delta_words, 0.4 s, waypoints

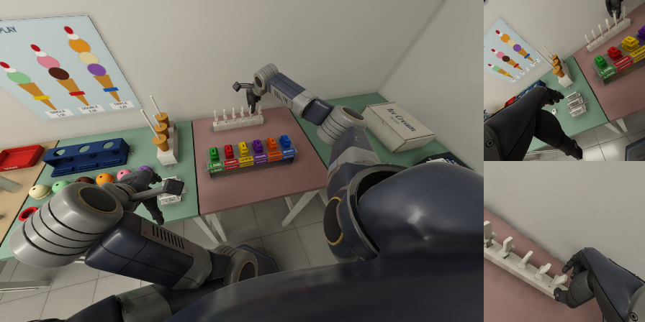R 44 499 669, 0 100 0, -23 1 97, 21, tips 15 21 124, 15 71 125, 6 43 74, -10 40 66, -22 39 59. L -216 396 159, 0 100 0, 36 0 -93, 96, tips 15 12 123, 21 -106 124, 4 -106 125, -13 -107 122, -28 -104 102. Base. Camera 1421, 0 82 57, 100 0 0

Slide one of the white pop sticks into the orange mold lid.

R down 4 tipaway 0 close 8t500504500i500492500m500501500r500500500l500500500 L right 0 B500500500
